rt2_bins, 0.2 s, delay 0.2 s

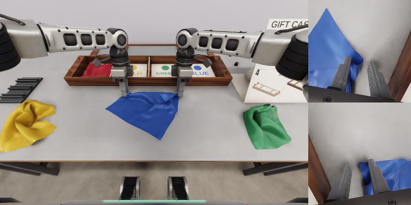R 482 -113 21, -26 0 -97, -97 0 26, 30. L 482 128 21, -26 0 -97, 97 0 -26, 30. Base. Head 0 52. Camera 115 0 412, 61 0 -79, 0 -100 0

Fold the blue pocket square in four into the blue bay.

0 127 128 152 128 115 128 186 128 128 153 128 116 130 186 128 128 128 128 128
